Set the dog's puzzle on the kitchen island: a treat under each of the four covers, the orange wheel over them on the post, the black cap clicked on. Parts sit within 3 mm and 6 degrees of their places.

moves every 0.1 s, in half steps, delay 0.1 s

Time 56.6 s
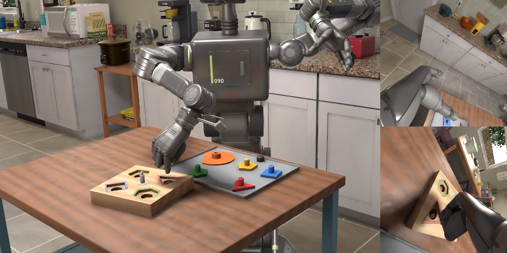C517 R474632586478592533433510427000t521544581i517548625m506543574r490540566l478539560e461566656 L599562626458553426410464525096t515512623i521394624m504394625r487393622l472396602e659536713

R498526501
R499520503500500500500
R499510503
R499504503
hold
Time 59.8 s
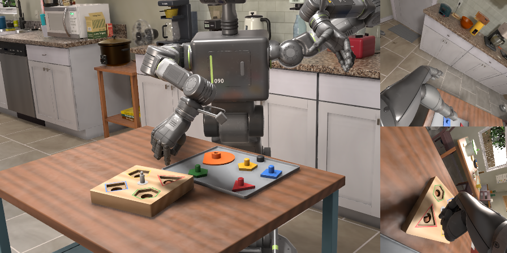C517 R475623582478591534433511426000t521544581i518548625m506543574r490540566l478539560e467564655 L599562626458553426410464525096t515512623i521394624m504394625r487393622l472396602e658536713

R495544524
R495554524
R497550519
R498540510
R500526504
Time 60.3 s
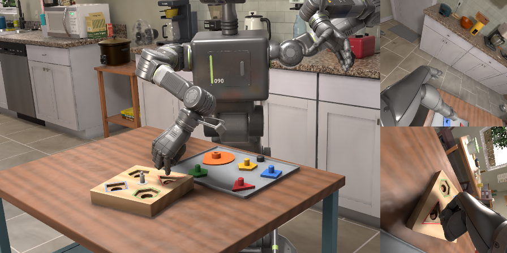C517 R474633586478591534433511426000t521544581i518548625m506543574r490540566l478539560e462568655 L599562626458553426410464525096t515512623i521394624m504394625r487393622l472396602e658536713

R499518503
hold
hold
Ri499501500
hold
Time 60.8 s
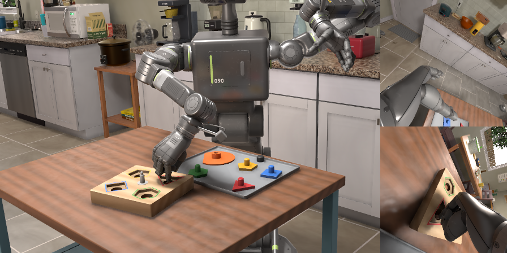C517 R474637586478592533433511426000t521544581i518547624m506543574r490540566l478539560e462570655 L599562626458553426410464525096t515512623i521394624m504394625r487393622l472396602e659536713

hold
R500500500
R499498498
R500498496i499503501
R499498494
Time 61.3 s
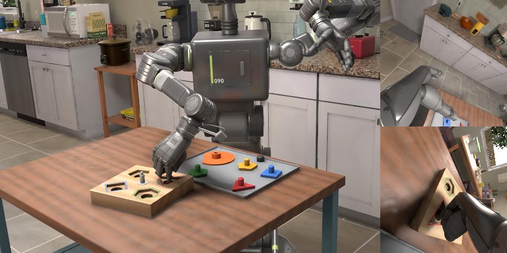C517 R474637586478591534433511426000t521544580i518546624m506543574r490540566l478539560e463570655 L599562626458553426410464525096t515512623i521394624m504394625r487393622l472396602e658536713

R499498494i499504501
R499500494
R500500496
R500500496i499504501
Ri499505501
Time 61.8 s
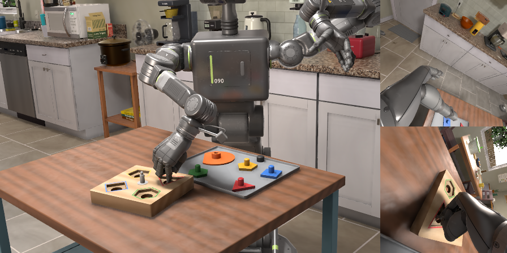C517 R475637584478591534433511426000t521544580i517546624m506543574r490540566l478539560e465571655 L599562626458553426410464525096t515512623i521394624m504394625r487393622l472396602e658536713

hold
Ri499505502
Ri499506502
Ri499504501
hold
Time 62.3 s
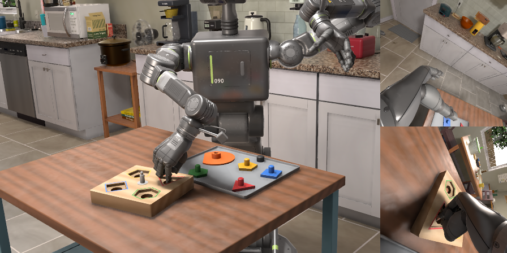C517 R475637584478591534433511426000t521544581i517550625m506543574r490540566l478539560e466571655 L599562626458553426410464525096t515512623i521394624m504394625r487393622l472396602e658536713

Ri499502500
Ri500499500
hold
Ri500497499
Ri500499500
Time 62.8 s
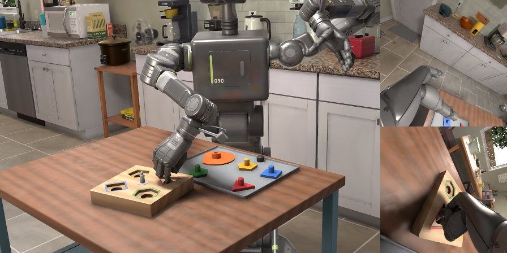C517 R475637584478591534433511426000t521544581i517551626m506543574r490540566l478539560e466571655 L599562626458553426410464525096t515512623i521394624m504394625r487393622l472396602e658536713

Ri500499500
Ri499502501
Ri500499500
Ri500498499
hold
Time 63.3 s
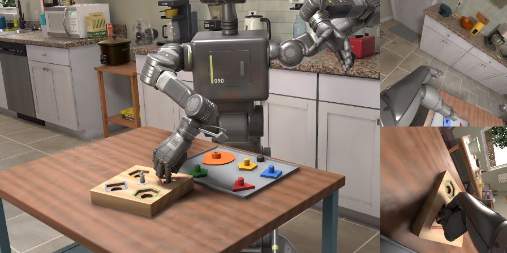C517 R475637584478591534433511426000t521544581i517550625m506543574r490540566l478539560e466571655 L599562626458553426410464525096t515512623i521394624m504394625r487393622l472396602e658536713

Ri500499500
hold
R498498501
Ri500501500
R499500498
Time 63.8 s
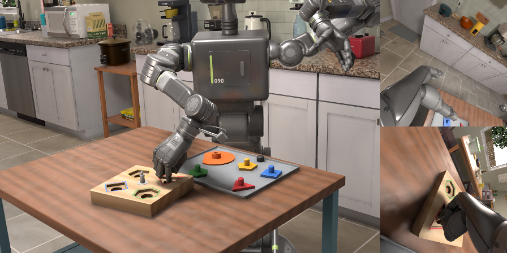C517 R475637584478591534433511426000t521544581i517547624m506543574r490540566l478539560e466571655 L599562626458553426410464525096t515512623i521394624m504394625r487393622l472396602e658536713

R500500496
R500500496
R501500497i500499500
R499500498i500498500
Ri500499500
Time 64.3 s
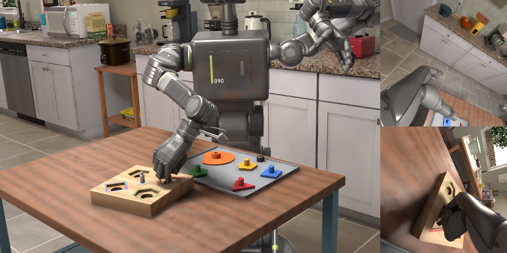C517 R475638582478591534433511426000t521544581i517548624m506543574r490540566l478539560e468572654 L599562626458553426410464525096t515512623i521394624m504394625r487393622l472396602e658536713

Ri500501500
hold
R499498503
Ri500502501
Ri500502501
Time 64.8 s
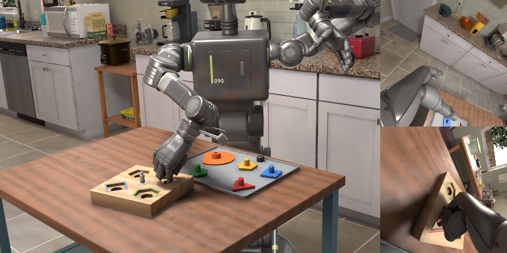C517 R475638582478591534433511426000t521544580i518546624m506543574r490540566l478539560e468573654 L599562626458553426410464525096t515512623i521394624m504394625r487393622l472396602e658536713

hold
hold
R498496501i499501500
R498490501
R498484501
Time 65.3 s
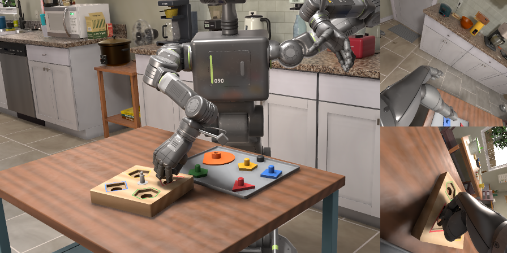C517 R475638582478591534433511426000t521544581i518547624m506543574r490540566l478539560e468573654 L599562626458553426410464525096t515512623i521394624m504394625r487393622l472396602e658536713

R499474503
R499464503i500499500
R498458501
R498460501i500500501
R499472503
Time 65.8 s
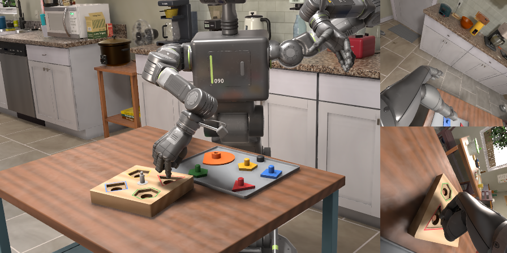C517 R475632582478592533433511426000t521544581i517548624m506543574r490540566l478539560e468569655 L599562626458553426410464525096t515512623i521394624m504394625r487393622l472396602e658536713

hold
hold
hold
R497492503497500497500
R497484503493502494500
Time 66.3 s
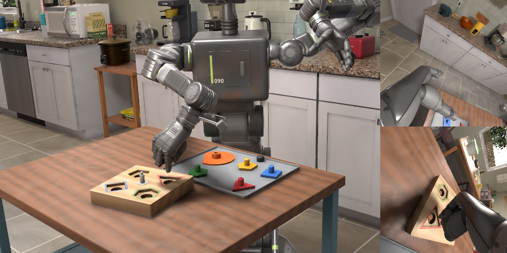C517 R475628582478592534433511426000t521544581i517547624m506543574r490540566l478539560e468567655 L599562626458553426410464525096t515512623i521394624m504394625r487393622l472396602e658536713

R495476504484502490500
R495478509479504483500
R491490515473504479500
R490504518470504476500
R494516516467504475500
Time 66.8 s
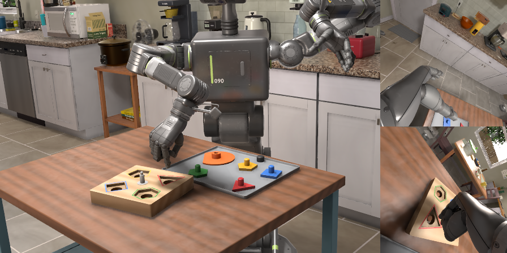C517 R475625583489598519433507426000t521544581i517547624m506543574r490540566l478539560e456562657 L599562626458553426410464525096t515512623i521394624m504394625r487393622l472396602e659536713

R495522513466506474500
R495526509468506473500
R494528507469504475500
R494526507472504477500
R496526506476504480500
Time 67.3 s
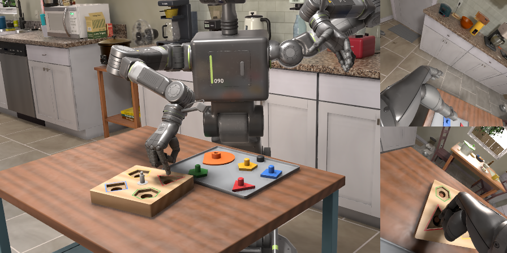C517 R475631584510599492431501428000t521544581i517547624m506543574r490540566l478539560e438564664 L599562626458553426410464525096t515512623i521394624m504394625r487393622l472396602e659537713

R498528505485502487500
R499532503493500494500
R498526501
R498518501
R499508503
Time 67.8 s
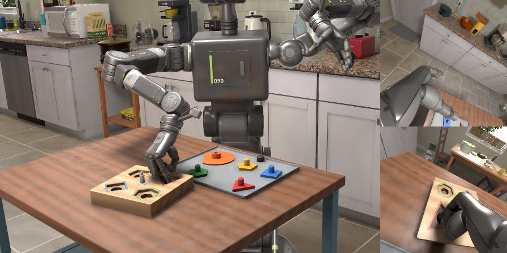C517 R475638584517597483430500429000t521544581i517547624m506543574r490540566l478539560e432569667 L599562626458553426410464525096t515512623i521394624m504394625r487393622l472396602e659537713

hold
hold
R497500503
R498500505
R499500507
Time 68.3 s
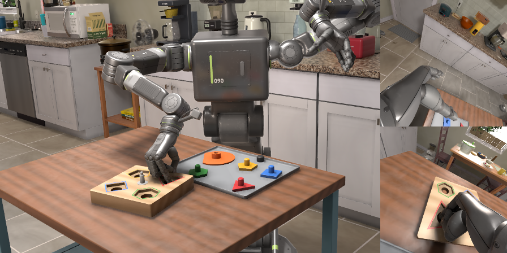C517 R475639584517597483430500429000t521544580i518547624m506543574r490540566l478539560e432569666 L599562627458553426410464525096t515512623i521394624m504394625r487393622l472396602e659537713

Ri499502501
R500500504
Ri499503501
R499498503
R499492503i500501500
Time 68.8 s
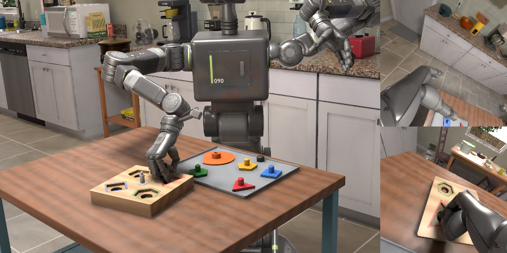C517 R475639585517597483430500429000t521544581i517548624m506543574r490540566l478539560e432569667 L599562627458553426410464525096t515512623i521394624m504394625r487393622l472396602e659537713

R499480503i500502501
R498464501i500501500
R498448501i500499500
R498440501
R499446503
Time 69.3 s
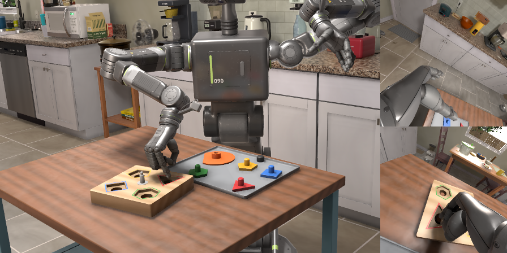C517 R475632585517597483430500429000t521544581i517549625m506543574r490540566l478539560e431566667 L599562626458553426410464525096t515512623i521394624m504394625r487393622l472396602e659537713

R499460503
R499478503
hold
R498498501
hold
hold
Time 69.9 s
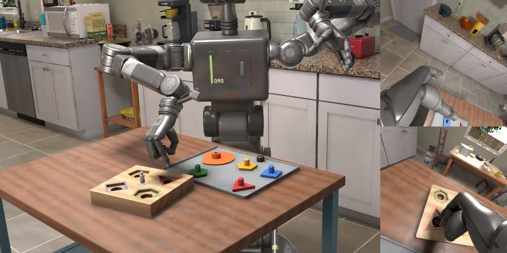C517 R475625585517597483430500429000t521544581i517548625m506543574r490540566l478539560e431562668 L599562626458553426410464525096t515512623i521394624m504394625r487393622l472396602e659537713

R486496508
R471494518
R447492533
R427496544
R410502554e428492565
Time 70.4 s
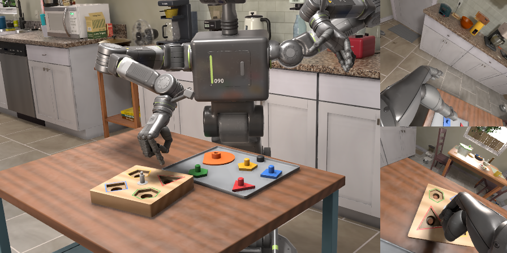C517 R468624589517597483430500429000t521544581i517548625m506543574r490540566l478539560e426562671 L599562626458553426410464525096t515512623i521394624m504394625r487393622l472396602e659537713

R405512556499500498500
R426536544
R457562526
R486568508
R498552501
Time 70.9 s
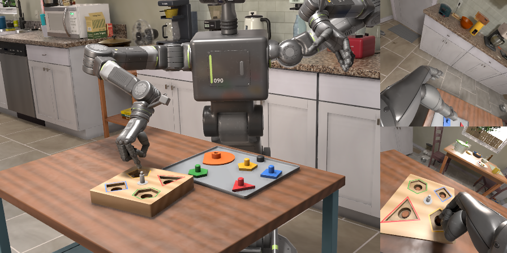C517 R452633599518597483430500429000t521544581i517548625m506543574r490540566l478539560e413564684 L599562627458553426410464525096t515512623i521394624m504394625r487393622l472396602e659536713

R502530499
R500518500
R498508501
hold
hold
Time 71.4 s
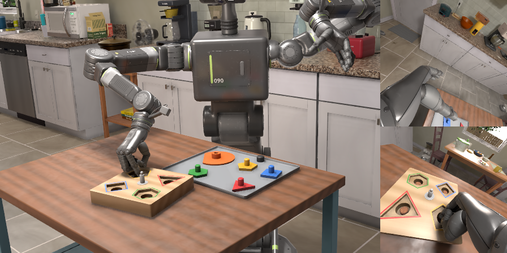C517 R452639598518597483430500429000t521544581i517547624m506543574r490540566l478539560e413568683 L599562627458553426410464525096t515512623i521394624m504394625r487393622l472396602e659536713

hold
R499502503i500501500
R500502504501500502500
hold
R502500504
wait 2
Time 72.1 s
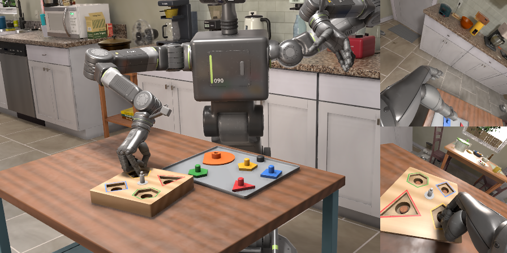C517 R452639599517597483430500429000t521544580i518545624m506543574r490540566l478539560e413568683 L599562627458553426410464525096t515512623i521394624m504394625r487393622l472396602e659536713

R501496502i499503501
R501490502i499504501
R500478500
R498466501
R498450501i500502501
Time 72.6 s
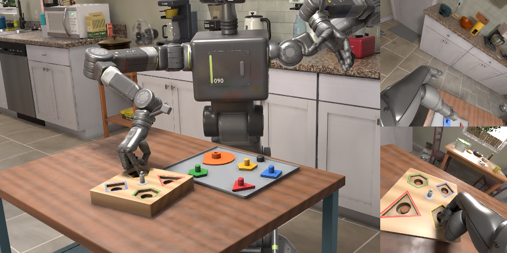C517 R452637599517597483430500429000t521544580i517546624m506543574r490540566l478539560e413567683 L599562626458553426410464525096t515512623i521394624m504394625r487393622l472396602e659536713

R499442503
R500446500
R501460502
R500478500
R500490500
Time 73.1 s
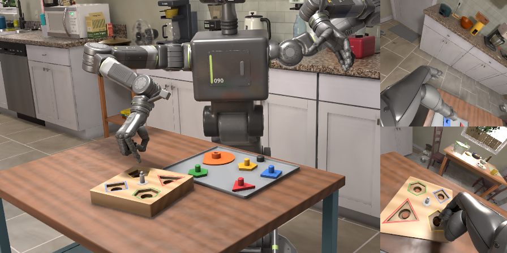C517 R452626599517597483430500429000t521544581i517548625m506543574r490540566l478539560e412563685 L599562627458553426410464525096t515512623i521394624m504394625r487393622l472396602e659536713

hold
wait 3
R491494491
R482492475
R467492451
R454496433e519500478
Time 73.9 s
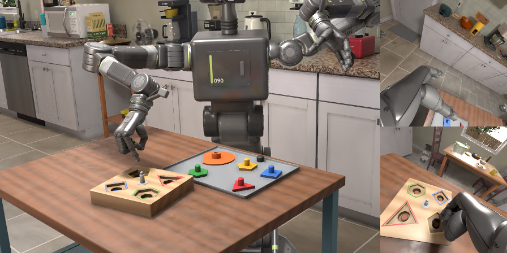C517 R451625597517597483430500429000t521544581i517548625m506543574r490540566l478539560e413562685 L599562627458553426410464525096t515512623i521394624m504394625r487393622l472396602e659536713

R443500416e527508468
R440510411e535516460
R454538431e532526464
R471562460e522534475
R488566488
